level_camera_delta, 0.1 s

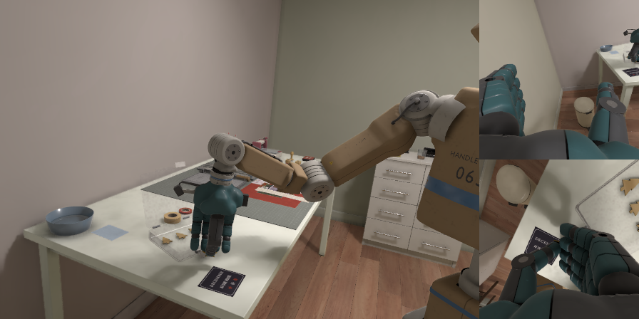R -46 435 763, -9 100 -4, -13 2 99, 0, tips 0 -10 179, 43 12 183, 14 12 183, -14 12 183, -43 12 183. L 214 250 188, -96 10 25, 27 24 93, 156, tips 0 97 180, 43 -93 183, 14 -93 183, -14 -93 183, -43 -93 183. Camera 510, 2 24 97, 100 -7 0

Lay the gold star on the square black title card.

R526514474501500496500t500510496i500496499m500496499r500496499l500496499 L500500500500500500500
